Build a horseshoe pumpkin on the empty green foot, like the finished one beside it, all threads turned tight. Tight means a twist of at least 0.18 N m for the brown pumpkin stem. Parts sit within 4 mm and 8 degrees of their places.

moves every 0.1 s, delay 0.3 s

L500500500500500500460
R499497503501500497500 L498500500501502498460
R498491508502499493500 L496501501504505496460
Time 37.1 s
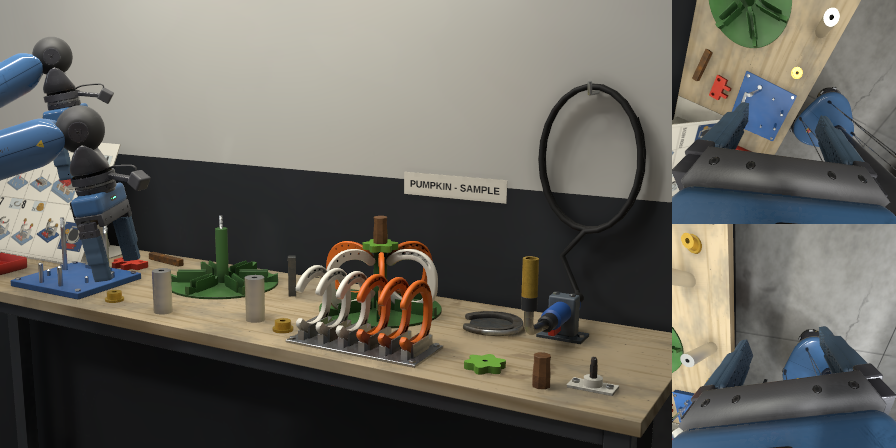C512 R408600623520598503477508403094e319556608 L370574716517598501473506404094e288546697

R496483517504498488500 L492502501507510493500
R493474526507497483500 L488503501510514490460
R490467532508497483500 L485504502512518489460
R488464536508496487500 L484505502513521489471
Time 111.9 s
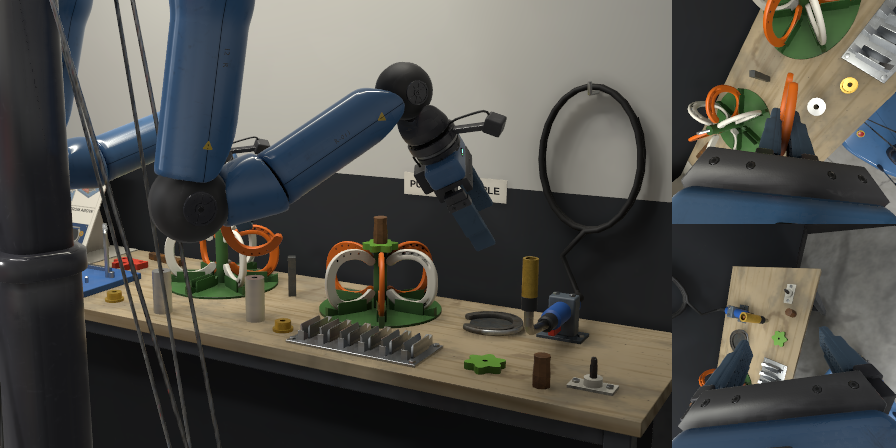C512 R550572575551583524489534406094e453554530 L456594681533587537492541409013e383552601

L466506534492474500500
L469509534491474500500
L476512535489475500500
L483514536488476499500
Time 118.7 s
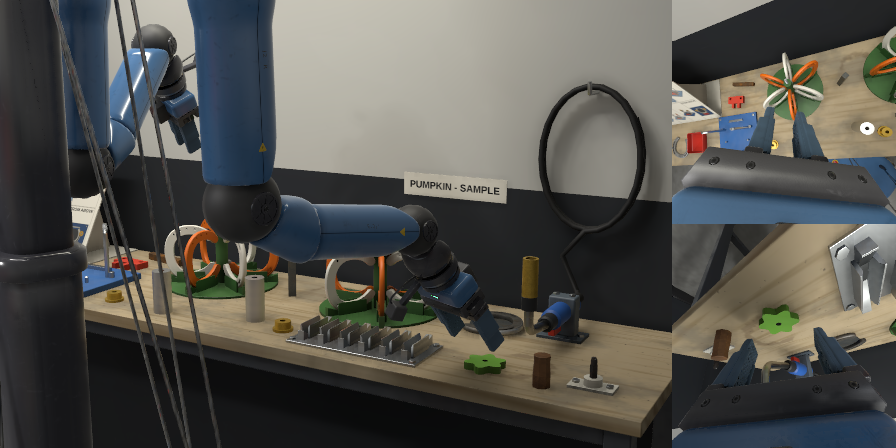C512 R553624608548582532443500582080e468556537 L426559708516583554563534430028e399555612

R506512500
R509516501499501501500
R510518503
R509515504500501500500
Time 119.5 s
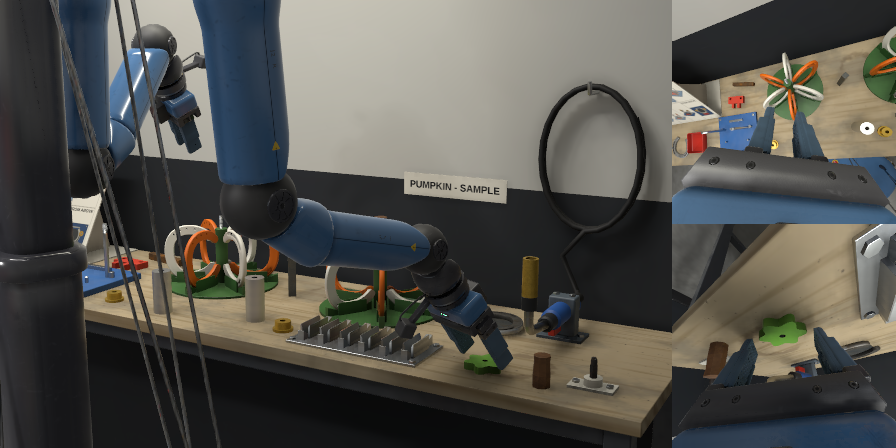C512 R558633609548582531445500584080e474556541 L426559708516583554563534430028e399555612

R500499500
hold
R500500500500500500460
R500500500500500500460
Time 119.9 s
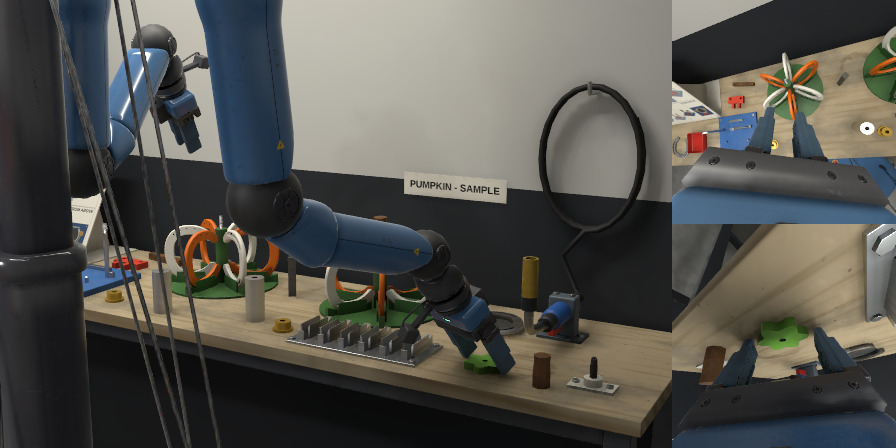C512 R558634610548582531445500584080e475556543 L426559708516583554563534430028e399555612

R500500500500500500460
hold
R500499500500500500460
R500499500500500500490
R500500500500500500490
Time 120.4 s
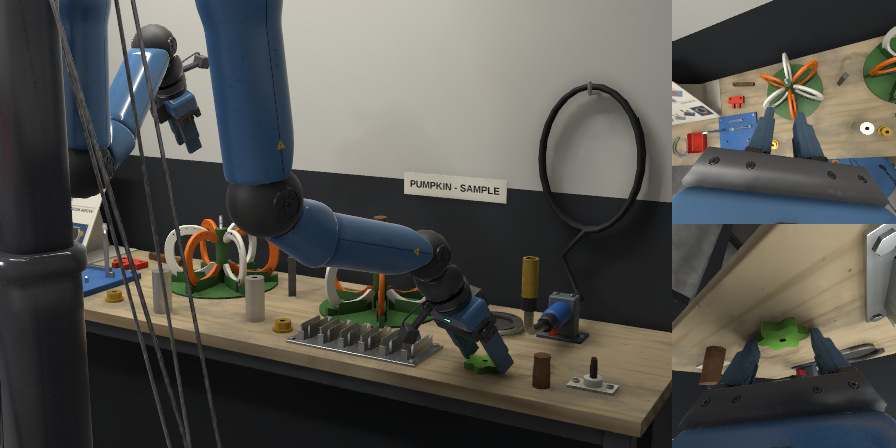C512 R558634610548582531445500584072e475556543 L426559708516583554563534430028e399555612

R500500500500500500490
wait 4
R495492498500498500500
R490484497500496500500
R484476501499492500500
R478470509499487500500
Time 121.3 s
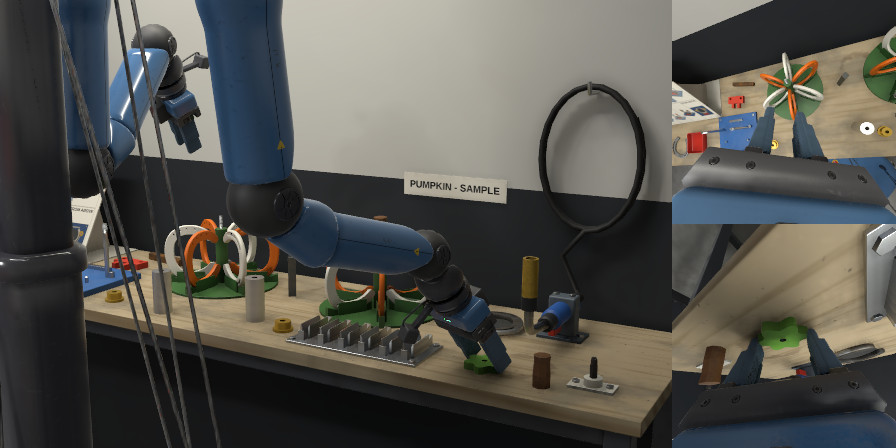C512 R558634610548582531445500584061e475556543 L426559708516583554563534430028e399555612

R474466519499485500500
R472464526499485500500
R471464530499485500500
R471465531499484500500
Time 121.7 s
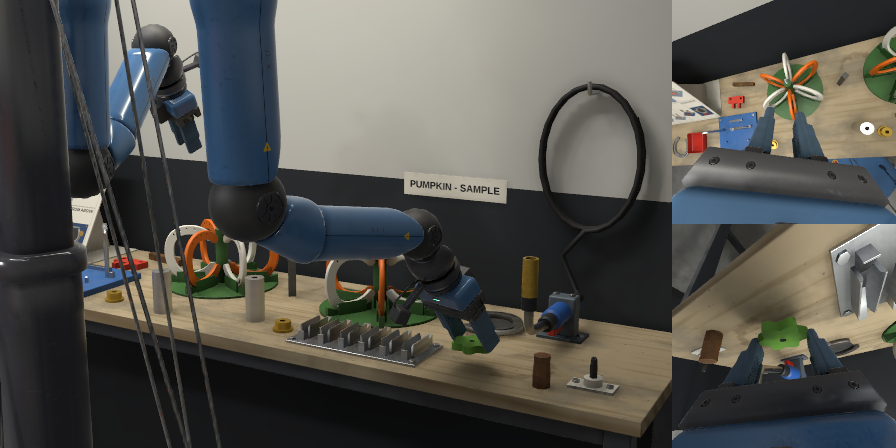C512 R552624611543583536435501576061e469556537 L426559708516583554563534430028e399555612

R471465531500484500500
R472465531500485501500
R473468529500485502500
R476471526501486502500
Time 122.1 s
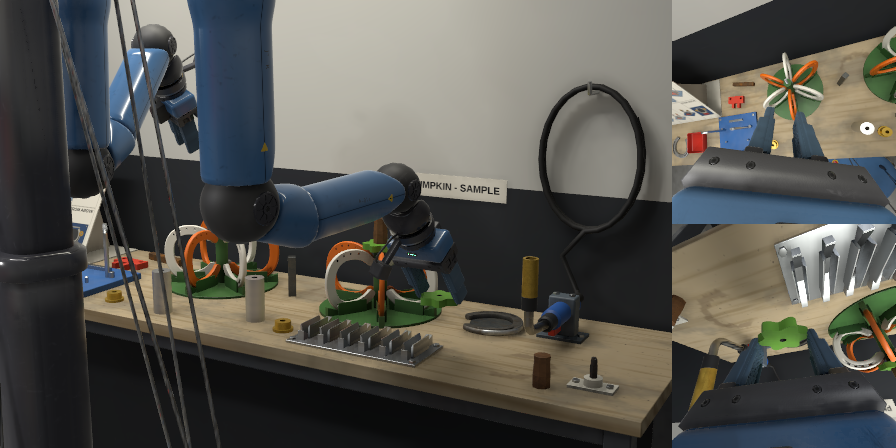C512 R541610622536583542421503562061e468556536 L426559708516583554563534430028e399555612

R482478520501490502500
R489485514501493501500
R494493507
hold
